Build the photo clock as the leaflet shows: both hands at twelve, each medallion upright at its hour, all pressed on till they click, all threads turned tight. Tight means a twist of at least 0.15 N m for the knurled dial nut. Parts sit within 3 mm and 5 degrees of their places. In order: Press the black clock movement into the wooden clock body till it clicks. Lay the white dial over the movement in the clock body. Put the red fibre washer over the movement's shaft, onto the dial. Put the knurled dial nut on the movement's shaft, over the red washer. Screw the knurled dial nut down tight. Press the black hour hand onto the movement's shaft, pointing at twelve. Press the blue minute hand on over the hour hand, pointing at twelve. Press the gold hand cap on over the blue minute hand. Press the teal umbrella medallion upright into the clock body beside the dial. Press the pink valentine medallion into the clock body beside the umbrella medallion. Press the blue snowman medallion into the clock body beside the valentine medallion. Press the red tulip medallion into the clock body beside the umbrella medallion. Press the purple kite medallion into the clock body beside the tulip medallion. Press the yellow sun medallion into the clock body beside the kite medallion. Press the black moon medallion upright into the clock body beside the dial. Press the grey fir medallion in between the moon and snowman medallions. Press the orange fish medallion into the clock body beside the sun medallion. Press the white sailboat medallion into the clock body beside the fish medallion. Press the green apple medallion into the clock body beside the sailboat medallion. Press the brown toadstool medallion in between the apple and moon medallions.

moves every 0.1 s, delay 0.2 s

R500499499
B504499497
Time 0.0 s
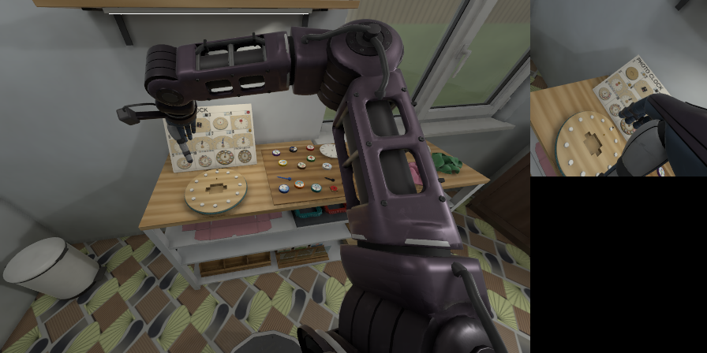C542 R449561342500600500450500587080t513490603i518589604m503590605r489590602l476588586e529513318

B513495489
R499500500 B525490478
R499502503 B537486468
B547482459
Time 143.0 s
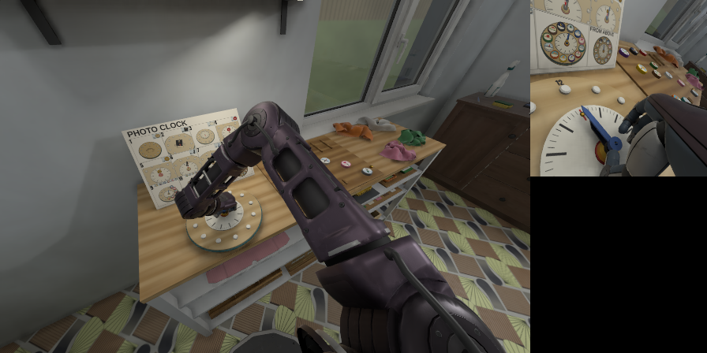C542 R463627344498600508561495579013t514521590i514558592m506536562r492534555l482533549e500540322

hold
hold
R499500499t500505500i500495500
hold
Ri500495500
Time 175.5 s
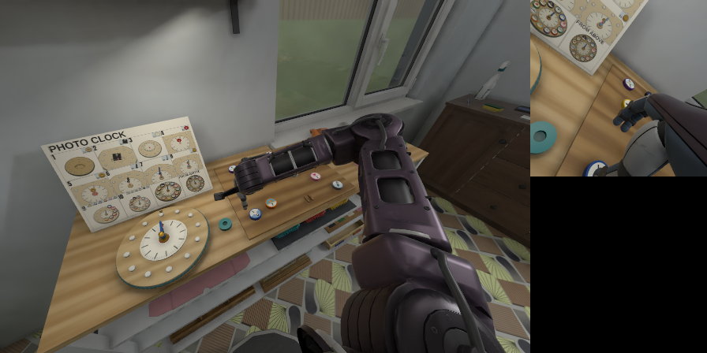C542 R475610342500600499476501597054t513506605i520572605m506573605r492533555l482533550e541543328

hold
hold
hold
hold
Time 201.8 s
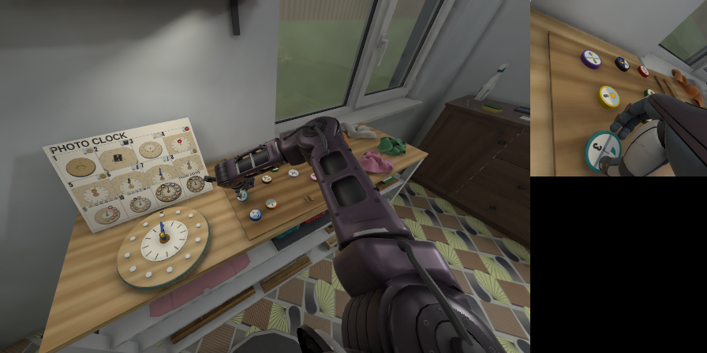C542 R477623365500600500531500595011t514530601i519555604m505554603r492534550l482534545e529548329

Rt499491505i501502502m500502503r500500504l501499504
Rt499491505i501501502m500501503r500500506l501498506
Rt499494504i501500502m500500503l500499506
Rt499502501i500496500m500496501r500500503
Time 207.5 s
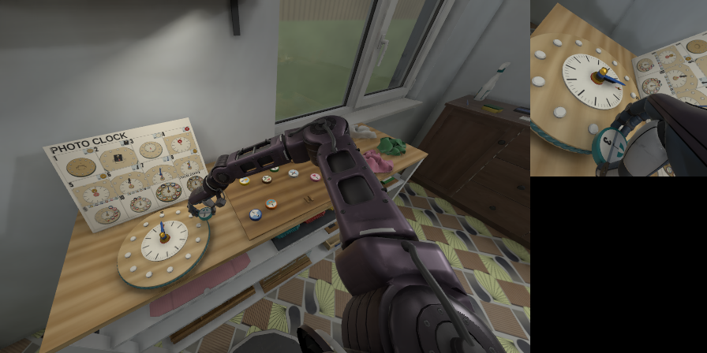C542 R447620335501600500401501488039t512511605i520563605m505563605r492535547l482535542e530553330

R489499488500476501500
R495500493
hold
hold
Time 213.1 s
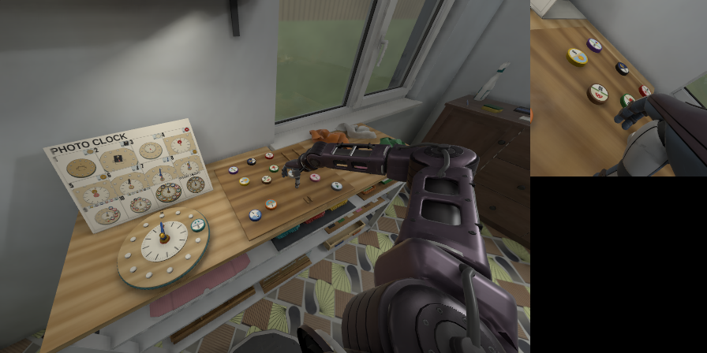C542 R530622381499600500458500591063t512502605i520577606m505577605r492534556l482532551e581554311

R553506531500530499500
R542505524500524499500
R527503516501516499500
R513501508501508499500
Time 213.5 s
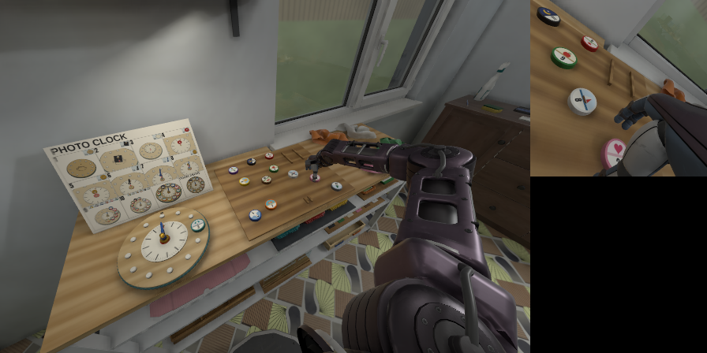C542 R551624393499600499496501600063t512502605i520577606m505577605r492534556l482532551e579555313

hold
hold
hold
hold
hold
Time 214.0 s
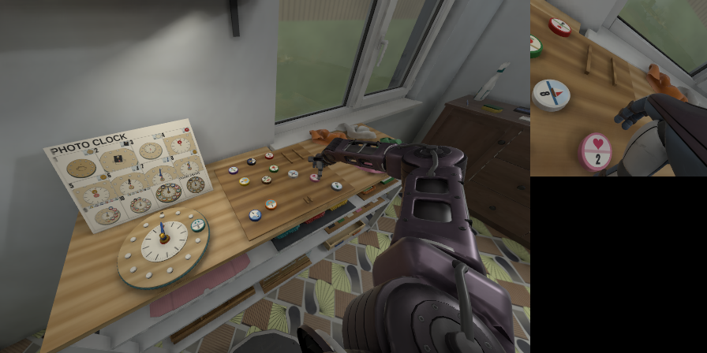C542 R555625395500600500503500600063t513502605i520577606m505577605r492534556l482532551e578556313

R498500499
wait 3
R498508499t500504500i500497500m500495500
R498517499
R498521499t500504500i500497500m500495500
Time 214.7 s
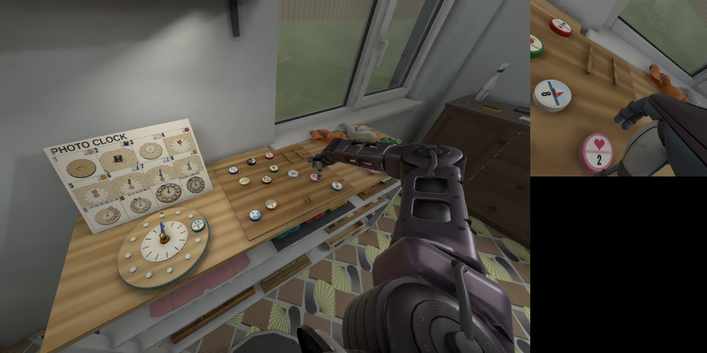C542 R555625395500600500503500600063t512502605i520577606m505577605r492534556l482532551e578556314

R499517499t500504500i500497500m500495500
R499510499t500504500i500497500m500495500
Ri500497500m500495500
Rt500504500i500497500m500495500
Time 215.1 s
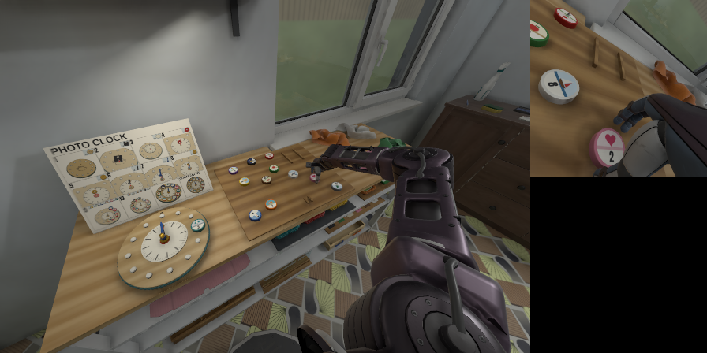C542 R554633395500600500503500600052t513507605i520573606m505570605r492534556l482532551e575559315

R499499499500499500500t500504500i500496500m500495500
Rt500504500m500495500
Rt500499500i500496500m500500499
Ri500495500
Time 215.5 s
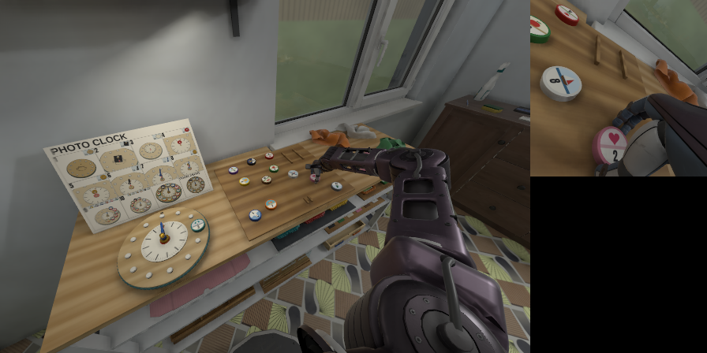C542 R554633395500600500503500600044t513510605i520569606m505565606r492534556l482532551e575559315

Ri500494500
Ri500494500
R500498499i500498500m500501501
R500491499t500509499i499496499m500497500r500500499l500501499
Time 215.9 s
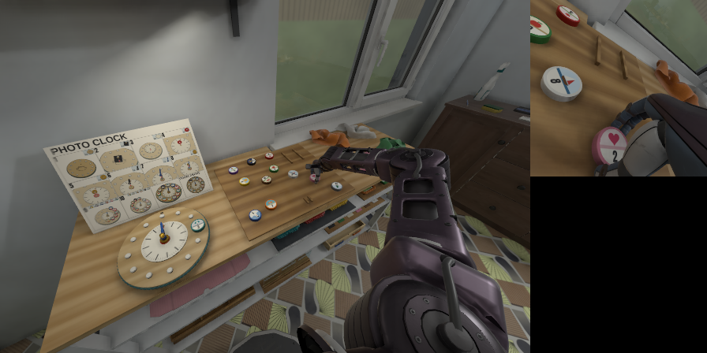C542 R554633395500600500502500600043t513508605i520564606m505565605r492534556l482532551e575559315

R500482499t501518498i499493498m500493499r500500497l500500498
R499474498t502523496i499489497m500490497l501500498
R499472498m500492498l501500498
R499480499t502519497i499488498m500491498r499500498l501500498
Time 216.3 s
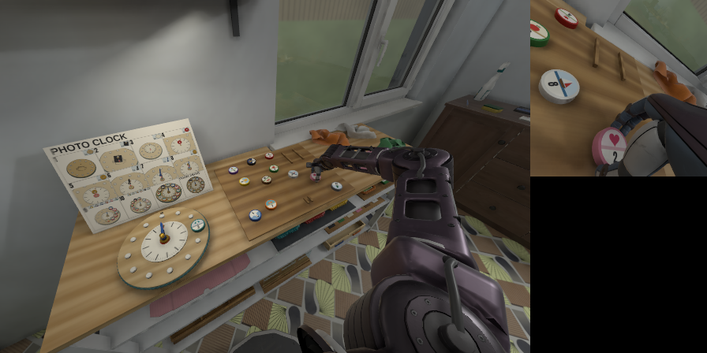C542 R554629395500600500502500600040t512511604i520563605m505564605r492534554l482533549e577557314

Rt501515498i499490499m500493499r499500498l500500498
Rr500500498l500500498
Ri498490498r500500498l500500498
Rr500500498
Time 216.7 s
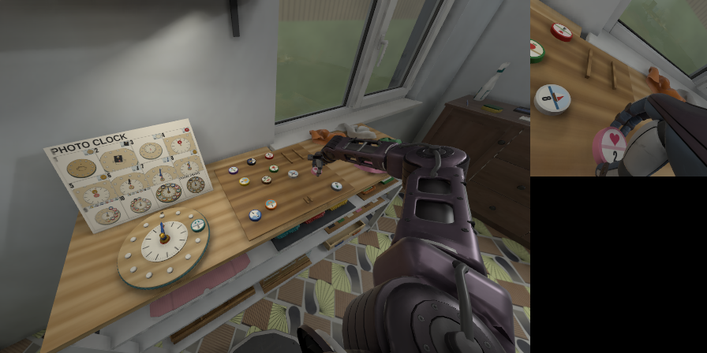C542 R554623395500600500502500600039t513511605i521563606m505564605r491534551l483533547e579555313

R492498496
R479497490r500501498l500501498
R462496483e498495503
R445494475e492494505
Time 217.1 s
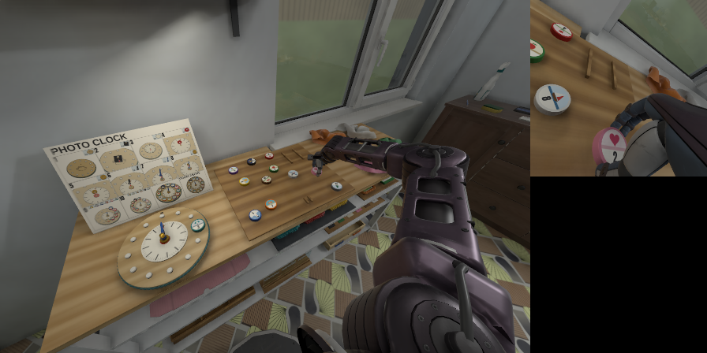C542 R552623394500600500502500600039t513511605i520563606m505563605r492534549l482533545e578555313

R433494470t502518497i499489498m500493498r500501499l500501499e487494510
R428494468t502521496m500491497e480496514
R429495469500499500500t502523495i499487497e474497517
R428496468e467495519
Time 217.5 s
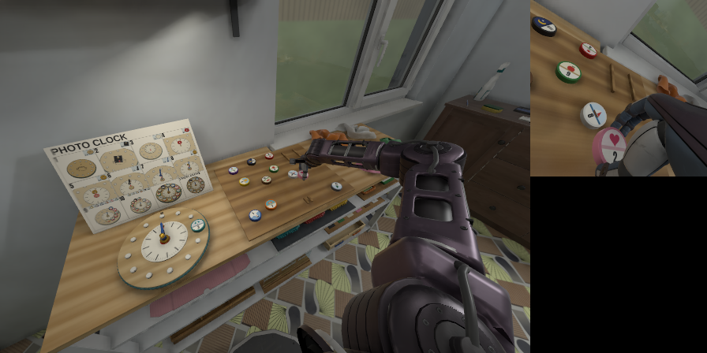C542 R531621385500600500503499600039t513511605i520563606m505563605r492535548l482534543e574553317

R429497468l500501500
R429497468t502522496r499501499
R428498468
R428500468499499501500e445498516
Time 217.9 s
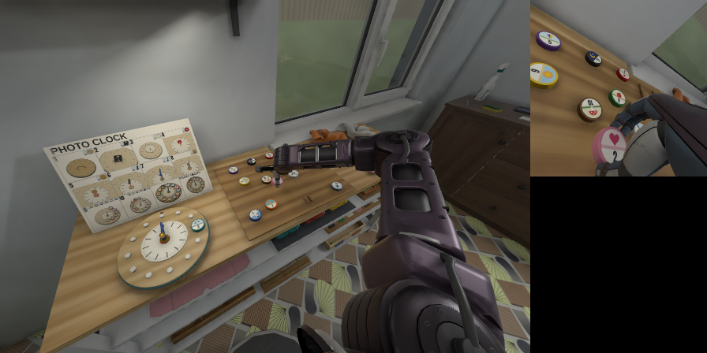C542 R503619373500600501502499600039t513511604i521562606m505563605r492536547l482535543e559551324

R428500467e435492513
R429500468500499500500e430483507
R428501467500499500500e422481500
R429501468e426487493
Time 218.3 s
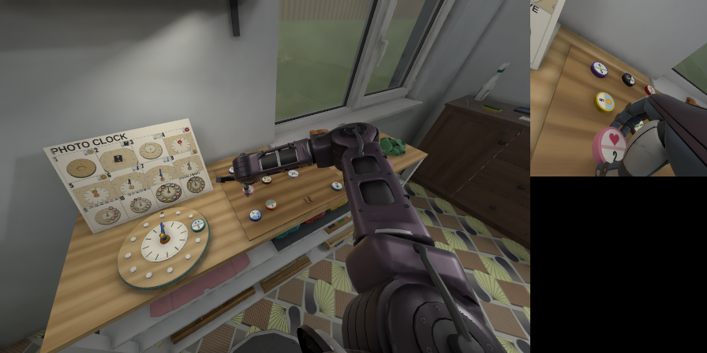C542 R476620360500600500501500600039t513511604i521562605m505563605r491536547l481535543e535550329

R430501468500499500500e428494487
R432503469e430499481
R441503472e442504480
R455502478500499501500e458507483
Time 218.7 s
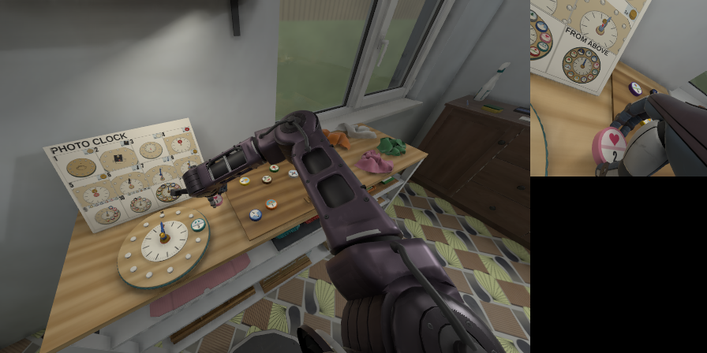C542 R448620348501600500500500600039t513511604i521562605m505563605r491536547l481535543e506546325

R473501487
R488500494
Rt502516498i498491498m500494499
hold
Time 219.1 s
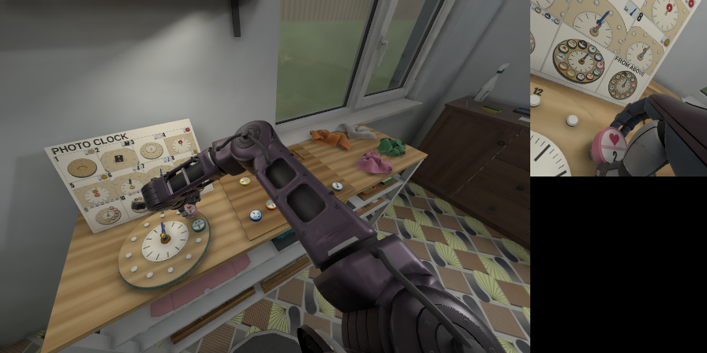C542 R433622341500600500499500600039t513511604i521562605m505563605r491536547l481535543e494548320

hold
hold
hold
R501499499501500500500
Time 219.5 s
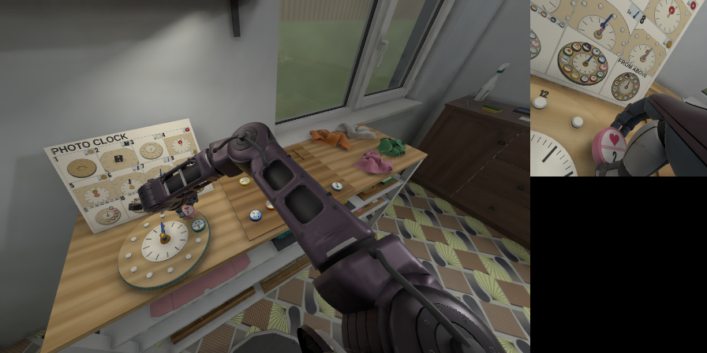C542 R432622341500600500499500600039t513511605i520562605m505563605r491536547l481535543e494548320

hold
hold
hold
R501509499500499500500
R502517499500498500500
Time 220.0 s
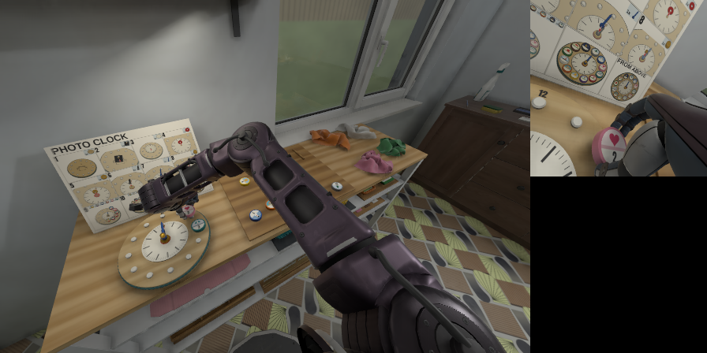C542 R433622341500600500499500600039t513511605i520562605m505563605r491536547l481535543e494548320

R502519499500498500500
R501513499
R500507499
hold
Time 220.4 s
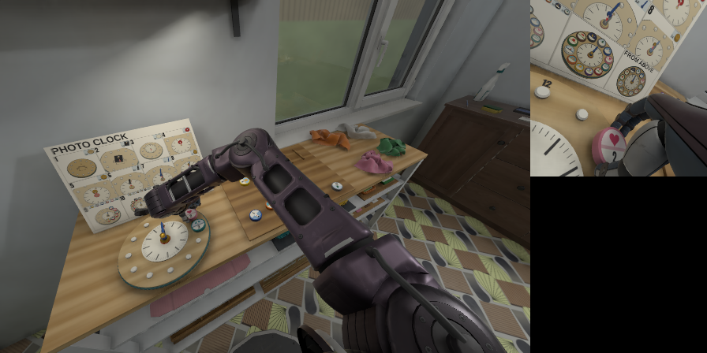C542 R433628341500600500497500600039t513511605i520562605m505563605r491536547l481535543e494552320

hold
hold
Rt500508499i500495499m500497499
R500501499t499500500i500499500m500499500
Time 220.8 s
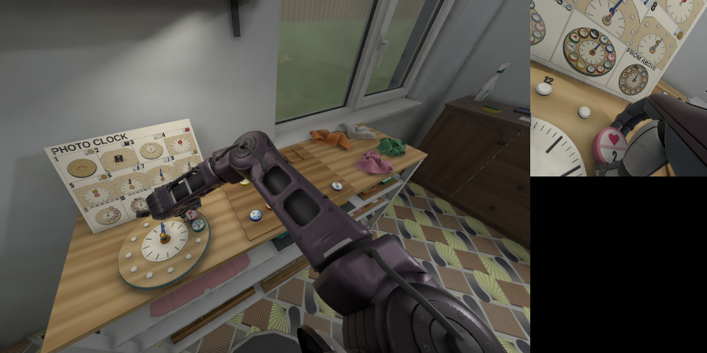C542 R433628341500600500497500600039t513511605i520562605m505563605r491536547l481535543e494553320

Rt500498500i500502500m500502500
Rt500496500i500504500m500504500
Rt500493500i500511500m500510500r500500501l500500501
R500498499t500494500r501497503l501498504
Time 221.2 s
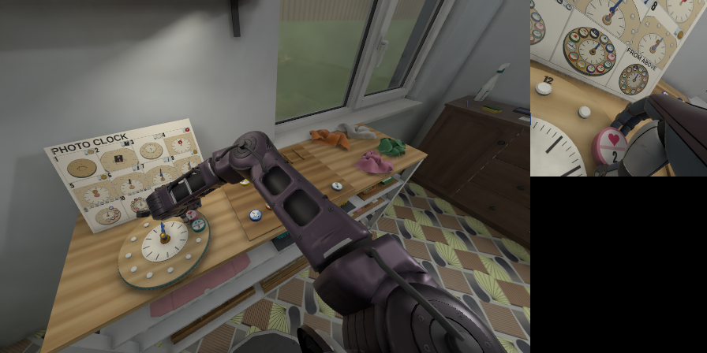C542 R433629341500600500497500600044t513508605i520565605m505565605r491536547l481535543e494553320

R500491499t500499500i500506500r500499504l500499503
R500484497r500498504l501498504
R500486490t500503500r500500505l500499503
R501493482e497491498
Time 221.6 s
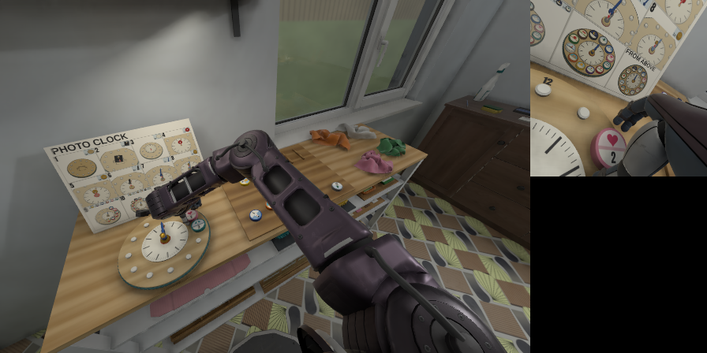C542 R433626341500600500497500600057t513504605i520574606m505573605r491534551l482534546e495551321

R501500477r500500503
R501502478l501500501
R500505485
R500509493
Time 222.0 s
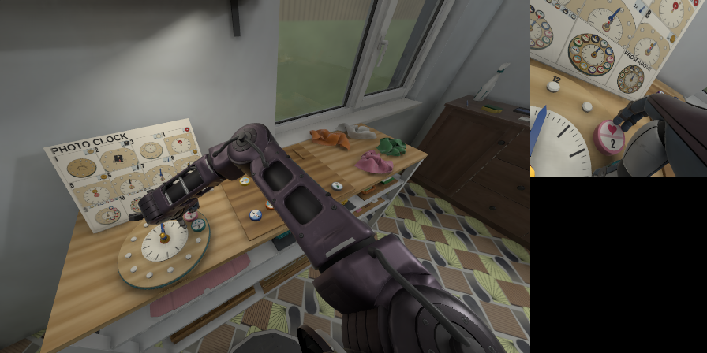C542 R434625334500600500497500600055t513505605i520573606m505574605r492534555l482533549e494549320

R500511498l500500501
R500513498m500500501
R500513499i499499500m500499501
R500511499
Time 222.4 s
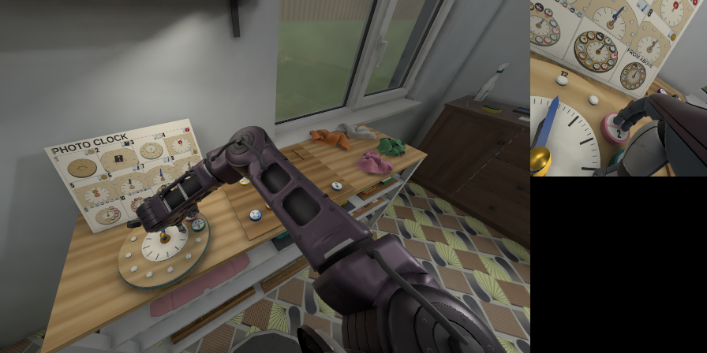C542 R433626333499600502497498600056t513506605i520574605m505574604r491534555l482533550e492550320

R500503499
R500494499i500498500
R500485499m500498502e503488501
R500479499i500499500m500498501e502480499
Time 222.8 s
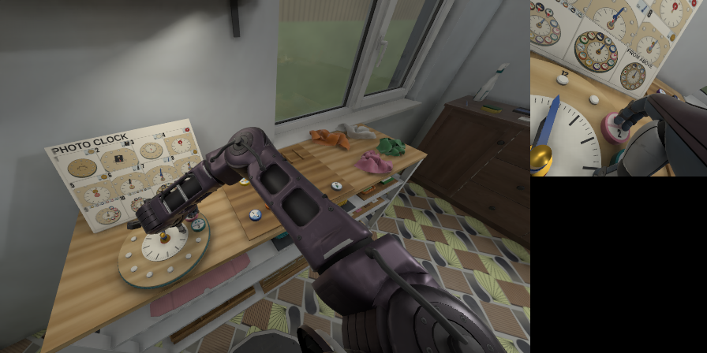C542 R434626333500600502497498600055t513506605i520573605m505574605r491534555l482533550e493550320

R501484499m500499500e502483499
R500493499i500501500m500500499
hold
hold
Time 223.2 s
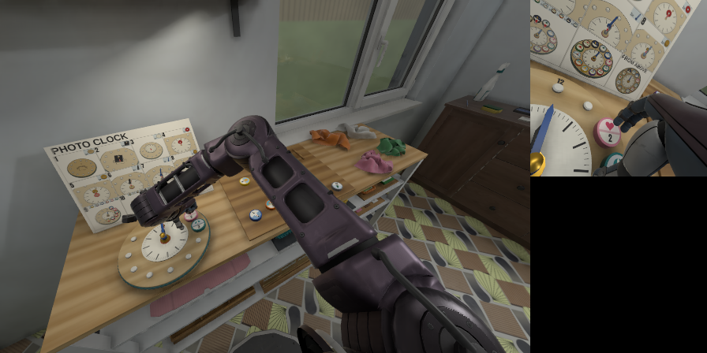C542 R434620333500600500497500600054t513506605i520572605m505572606r491534555l482533550e494544320

hold
R514498502500503500500t499496500i500504500m500505500
R531498505500507500500e520492509
R552498510500511500500e529479510
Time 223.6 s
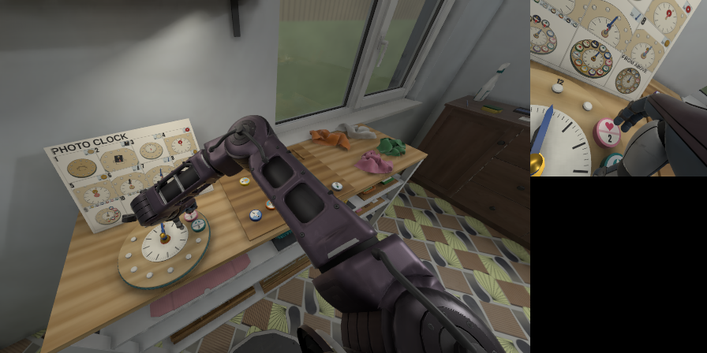C542 R435620333500600500498500600056t513505605i520574605m505574605r491534555l482533550e495544320

R565500513500515500500m500501500e533471508
R573500515500517499500t500499500e540475509
R577502515500518499500e548486511
R576507515500518499500e551496511
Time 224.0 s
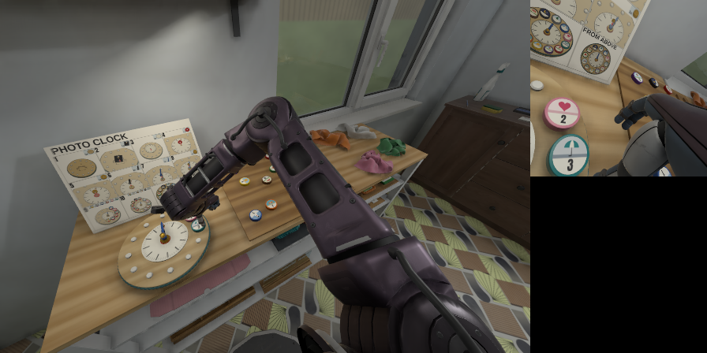C542 R458620338499600500516500599063t512502605i520577605m505577605r491534555l482533550e508535324

R570512514500517500500e549502509
R555512510500513499500
R539508507500509499500
R519504503500505499500
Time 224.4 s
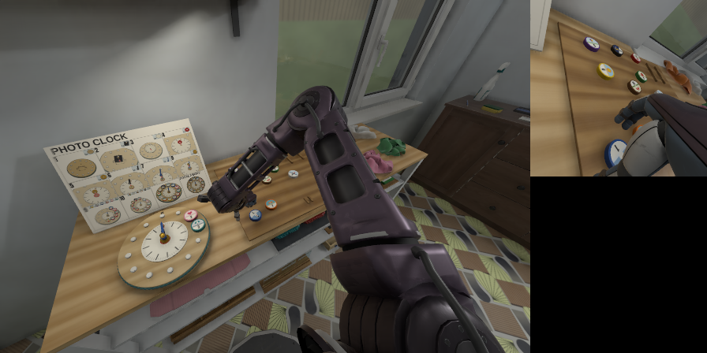C542 R485624343499600500537500593063t512501605i520577605m505577605r491534555l482533550e526535327

R507501500
hold
hold
hold
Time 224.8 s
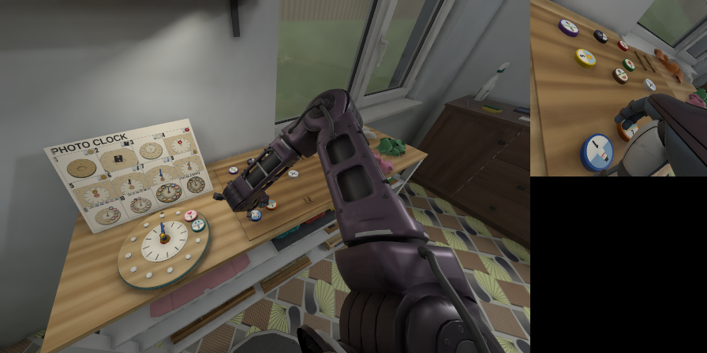C542 R490625344500600500541500591063t512501605i520577605m505577605r491534555l482533550e530536328

R500509500t500504500i500494500m500495500
R500518501
R500522500t500504500m500495500
R499518500t500504500i500495500m500495500
R499510499t500504500i500495500m500495500
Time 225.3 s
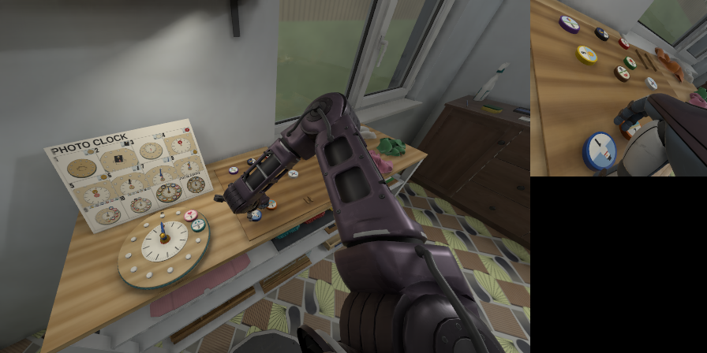C542 R490630345500600500541500591055t513504605i520572605m505573605r491534555l482533550e528540328

Rt500504500i500495500m500495500
Rt500504500i500495500m500495500
Rt500504500i500495500m500495500
Rt500504500i500495500m500495500
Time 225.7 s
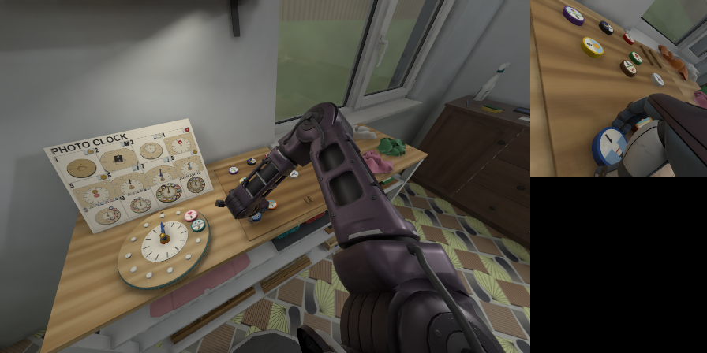C542 R490633345500600500541500591045t513509605i520566605m505567605r491534555l482533550e528542329

Rt500500499i500500501m500499500
Rt501508499i500497499m500497499l500500499
Rt501517498i499493499m500494498r500500498l500500498
Rt501523496i499490497m500491497l501500498
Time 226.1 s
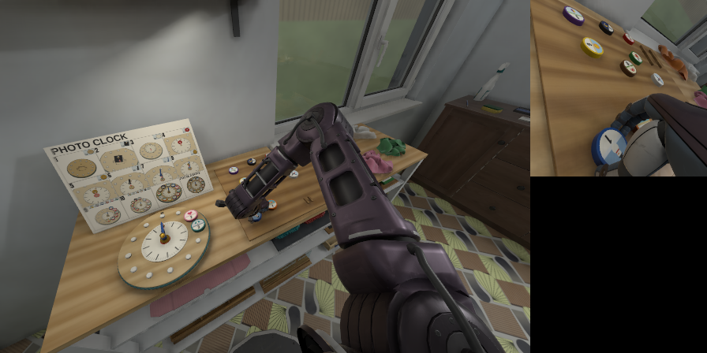C542 R490633345500600500541500591043t512509604i520564606m505564605r491534555l482533550e528542329

R500498499i499490498m500491497r500500498l501500498
R500492499t502522496i499488498m500488497r500500498l501501498e501493499
R499482499r500500498e502484497
R499470499r500500498l500500498
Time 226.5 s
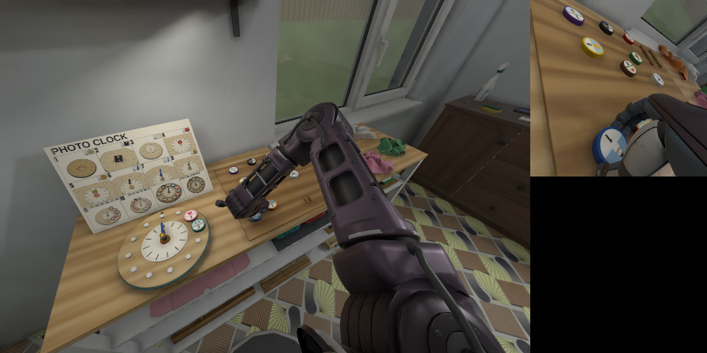C542 R490633345500600500541500591039t512512604i520563605m505564605r492534553l482533548e528541329

R500461498
R500460499r500500498l500500498
R500467499
R499481499
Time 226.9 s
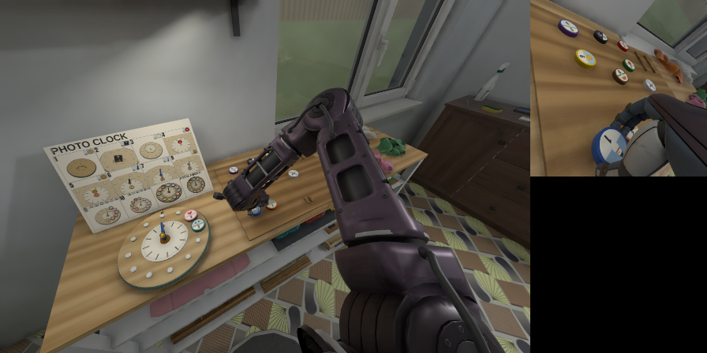C542 R490621345500600500541500591039t513511604i521563605m505563605r492534551l482533546e532532326

Rm500490497r500501498l500501498
hold
R500499499
R500499499
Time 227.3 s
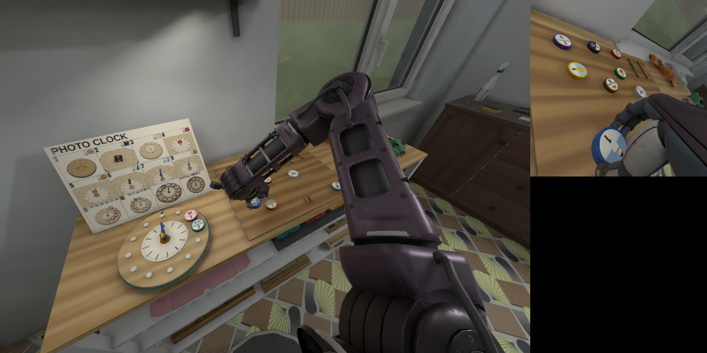C542 R490614345500600500541500591039t513511604i521563605m505563605r492534549l482534544e533529326

Rr500501499 B500498503
B500493512
B500485526
B500478539
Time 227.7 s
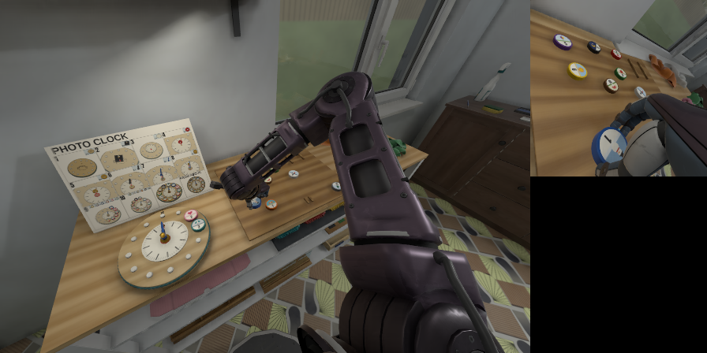C542 R490614345500600500541500591039t513511604i521563605m505563605r492535547l482535543e534529326

B500471551
B500465562
B501460570
B501457574
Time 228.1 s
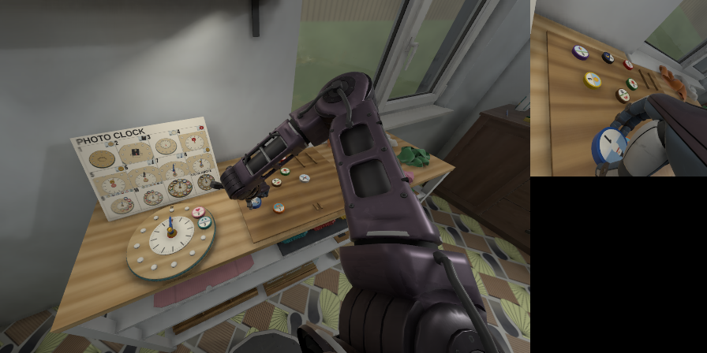C542 R490614345500600500541500591039t513511604i521563605m505563605r492535547l482535543e534529326

B501455577
B501455579
B502456577
B501459571
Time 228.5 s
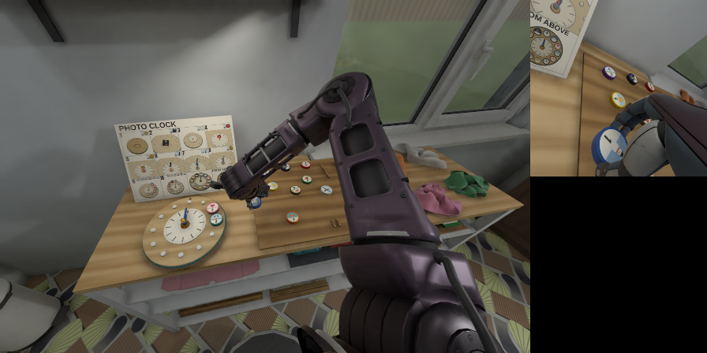C542 R490614345500600500541500591039t513511604i521563605m505563605r492535547l482535543e533529326

B501464564
B501469556
B500475544
B500483530
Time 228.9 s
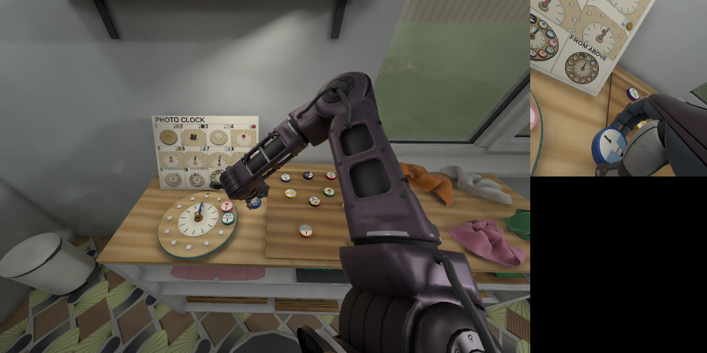C542 R490614345500600500541500591039t513511604i521563605m505563605r492535547l482535543e533529325

B500491516
hold
hold
hold
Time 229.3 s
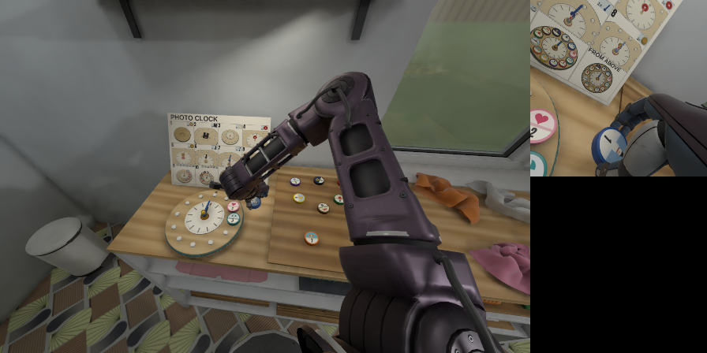C542 R490614344500600500541500591039t513511604i521563605m505563605r492535547l482535543e533529325

hold
hold
hold
hold
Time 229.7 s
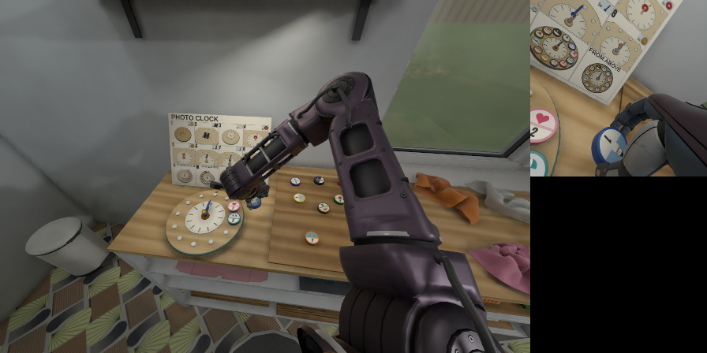C542 R490614345500600500541500591039t513511604i521563605m505563605r492535547l482535543e533529325

R495500502500490500500
R489501505500478500500
R483502509500465500500e517507501
R479503510500456500500e530521503
R476503512500450500500e539533504
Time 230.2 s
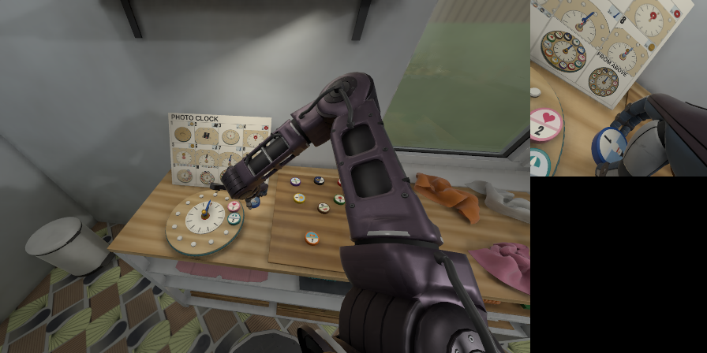C542 R487615346500600500523500597039t513511604i521563605m505563605r492535547l482535543e536530326

R477504514500449500500e538536502
R476505515500448501500e530532500
R477506513500450501500e516525500
R479505511500455501500e504515501
